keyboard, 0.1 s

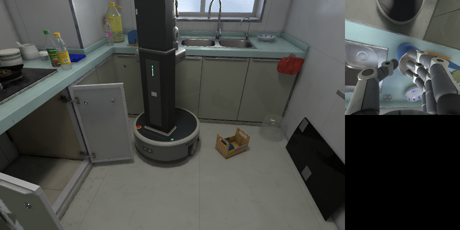R -26 228 1887, -14 99 -1, -99 -14 -8, 19, tips 0 -22 176, 30 20 178, 0 20 178, -30 20 178. Base. Camera 1253, 0 54 84, 100 0 0

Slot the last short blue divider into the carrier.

> a16 r2 w8 q5
